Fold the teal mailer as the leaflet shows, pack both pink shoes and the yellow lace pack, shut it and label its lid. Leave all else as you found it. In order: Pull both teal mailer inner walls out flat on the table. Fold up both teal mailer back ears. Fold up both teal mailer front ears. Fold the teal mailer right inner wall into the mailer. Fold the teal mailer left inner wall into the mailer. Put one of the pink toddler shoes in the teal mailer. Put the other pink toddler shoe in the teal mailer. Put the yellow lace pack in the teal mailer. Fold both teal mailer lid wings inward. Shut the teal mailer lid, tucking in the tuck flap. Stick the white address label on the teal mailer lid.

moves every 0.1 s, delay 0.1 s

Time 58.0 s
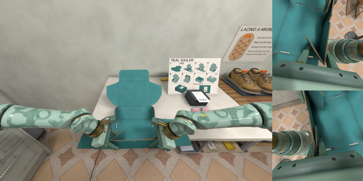C538 R516630303447585500500500600009e609552288 L474628305553585500500500400049e382550281 E500538

L466487504500500504500
L478473509500501512500
L491462515499501519540
L502464525499500522540
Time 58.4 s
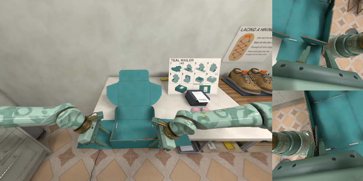C538 R517629303447585500500500600009e610553288 L463620308543590500499500400049e380541279 E500538

L508473534500500522540e543463536
L512484542501500520517e554470538
L516492546501500518500
L515498542501500515500
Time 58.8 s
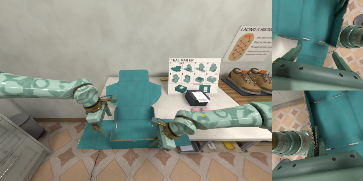C538 R516630303447585500500500600009e609553288 L466610323514599500500500400104e401529294 E500538

L513501534502500512500
L507509520501500507500
R500499499 L503515507
L500512495500500500500
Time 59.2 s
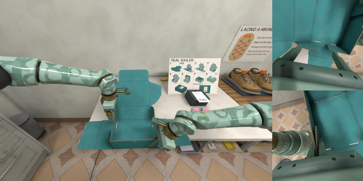C538 R516630303447585500500500600009e609553288 L470613335500600500500500400104e413530300 E500538

L500504486
L500504480498500500500
L500505479496500500500
L500506479494500500500
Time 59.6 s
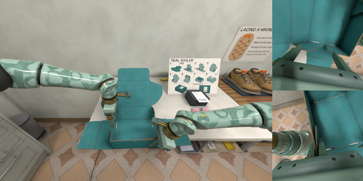C538 R516630304447585500500499600009e609553288 L471614331500600501500501400104e411529299 E500538

L499507479493500500500
L499509480493500500500
L499511481
L499514486499500500500
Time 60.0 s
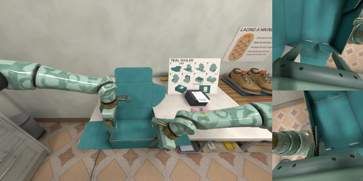C538 R516630304447585501500499600009e609553288 L471615322500600495499495400103e410530299 E500538

L499515492503500500500
L499512497
L499509500
hold
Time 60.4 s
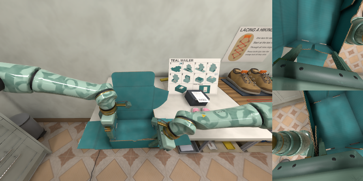C538 R516630304447585501500499600009e610553288 L471617320500600499499499400102e409530299 E500538

hold
R501499501499499500540 L499508500499500500500
R503499502 L499508500500500500500
R505498503 L499507500501500500500
R508498503
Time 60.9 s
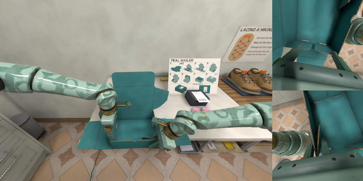C538 R517630304447585500500500600049e610552287 L471617319500600500499500400103e409530299 E500538

R519497502
R531495501500500500540
R541495499500500501540
R548498496500500503530
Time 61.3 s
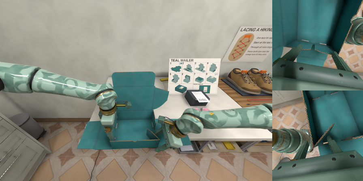C538 R527628305447585500500499600089e619550279 L471617319500600500499500400103e409530299 E500538

R554501490500500506500
R559503485500500508500
R562504482499500509500
R562505482499500509500
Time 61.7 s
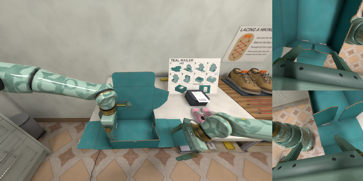C538 R551628300439579501500499600108e633551253 L471617319500600500499500400103e409530299 E500538

R559508484500500509500
R553513488500500507500
R539524494499500504500
R523535500
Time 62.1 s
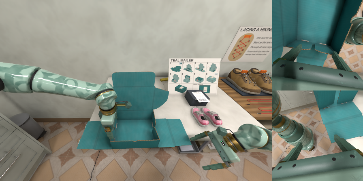C538 R575632293430571501501499600108e637551240 L471617319500600500499500400103e409530299 E500538

R504538502
R489532501e494510523
R477515501e495505518
R472497502
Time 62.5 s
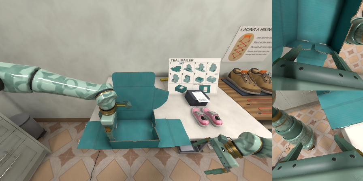C538 R575646293429570500501500600108e634555249 L471617319500600500499500400103e409530299 E500538

R479477500
R489462500
R489457501
R486457502501499500500
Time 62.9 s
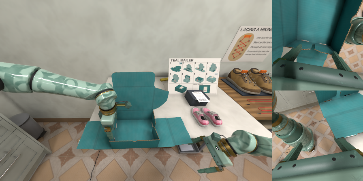C538 R568635294430571501501500600108e636551244 L470617319500600500499500400103e409530299 E500538

R482459505505495500500
R479462508510489499500
R478470513515483497500
R477479517520479495500
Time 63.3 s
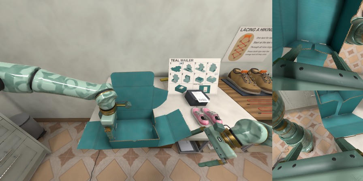C538 R560619296431572501491489599108e636548243 L471617319500600500500500400103e409530299 E500538

R477486521523476493500
R478490523524475492500e490492534
R480492524523474491500
R482492525522474489500
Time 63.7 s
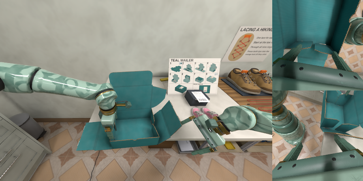C538 R551613305438578503456461581107e633545256 L471617319500600499500499400103e409530299 E500538

R481492526521474488500
R480493527520474487500
R479492528520473487500
R479492527519473486500
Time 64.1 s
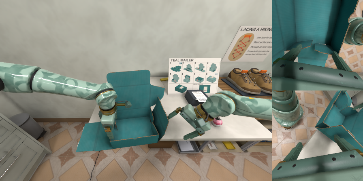C538 R543610316451587506423453542107e624540272 L471617319500600499500499400103e409530299 E500538

R478495522517474483500
R477501516514478480500e461477538 L498507500502501500495
R477509510508486479500e454476538 L498507499
R478516505504495478500e447481537
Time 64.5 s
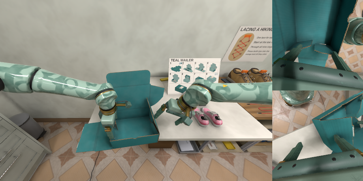C538 R534609324471595512404471501107e608532288 L471617319500600500500500400097e408530298 E500538

R484524501501500479500e449492532 L498506499
R490528499500502481500
R496530499500503489500
R499527499500501496500
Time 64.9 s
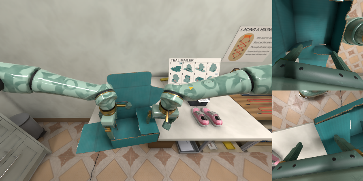C538 R529619325498599514400498499108e590531299 L471617319500600500500500400098e409530298 E500538

R501518499
hold
hold
hold
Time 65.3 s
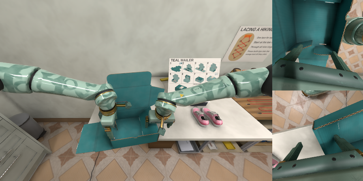C538 R528625325499599514400499500108e589533300 L471617319500600500499500400097e409530298 E500538

R498496502500491499500
R495492506500484499500
R494493512500487500500
R494497518
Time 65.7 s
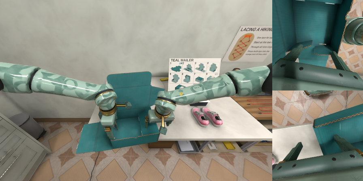C538 R527623326498599514401500485108e588532300 L471617319500600500499500400098e409530298 E500538

R494503519
R495508515
R497507509
hold
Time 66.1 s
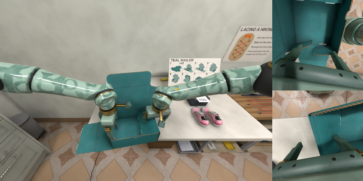C538 R525624333497599513401499483108e585534301 L471617319500600500499500400098e409530298 E500538

hold
hold
R501508500500500499500
R501514501500499499500
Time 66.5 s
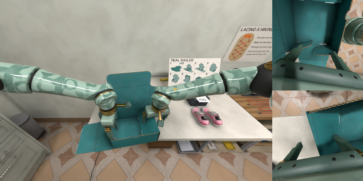C538 R525625333497599514401499483108e584535302 L471617319500600500499500400098e409530298 E500538

R499516500
R498513500500499500472 L498504499500499500500
R498512500501500500500 L495496495500492500500
R498511500502500500460 L490487491500485499511
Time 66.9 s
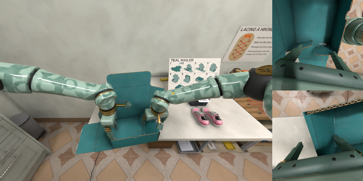C538 R524631333497599514402499482080e583538302 L470617318500600500504500400098e408530297 E500538

R498510499503500500475 L479485487501487491500
R499509499503500500460 L469490484503493482500
R499506499502500500460 L461498480504497477500
R499503499500500499490 L458504476504499476500
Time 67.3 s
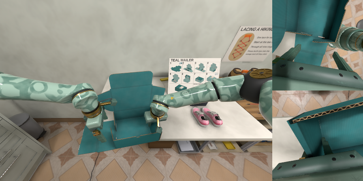C538 R524634333496598517402499482027e583540302 L458612312522598504517500402108e384533282 E500538

R499503499500500499490 L458513470504500477500
R499503500500500499490 L460521465504500479500
R499503500500500499490 L461525463503499481500
R500503500500500499490 L459526462503499482500
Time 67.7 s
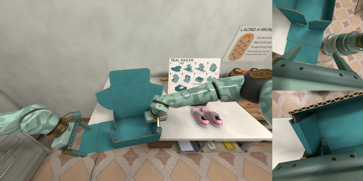C538 R524634333496599517402499482025e583541303 L441620298551585509517500401108e363546247 E500538

R500504499501500499490 L458526462504499482500
R500504499501500499490 L461524464504500483500e496503446
R500504499501500499500 L475515478502500490500e500498473
R500505500502500499500 L491505493501500497500
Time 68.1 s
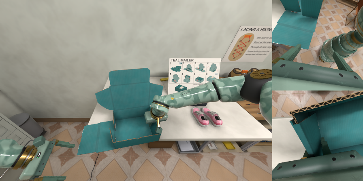C538 R524634333496598518402499482023e584541303 L426629284569571513518500402108e361549224 E500538

R500509500
R500513500502500499500
R500517500 L500500501
R500518500
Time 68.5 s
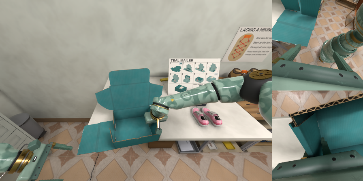C538 R524636334496598520402499482022e583542303 L426629284569571513518501402108e361549224 E500538

R500513500500500499490
R500513500500500500490
R500513500500500500490
hold
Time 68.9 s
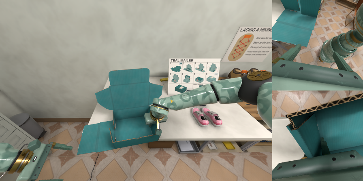C538 R524636334496598520401499483020e583542303 L426629284569571513518501402108e361549224 E500538

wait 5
L500501503
R500512500500499499500
hold
hold
